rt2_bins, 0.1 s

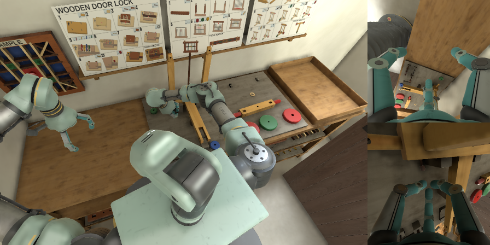R 586 -241 894, 5 -50 -87, -67 -66 34, 10, tips 0 -13 147, 11 6 147, -11 7 147. L 473 229 1168, 0 0 -100, 71 70 0, 100, tips 0 58 147, 50 -29 147, -50 -29 147. Base. Camera -26 47 1780, 49 -28 -83, -47 -88 2

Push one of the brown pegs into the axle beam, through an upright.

0 127 128 127 133 115 123 235 128 128 128 128 128 128 128 128 128 128 128 128 128 128 128 75 128 128 128 128 128 128 128 128 128 128 128 128
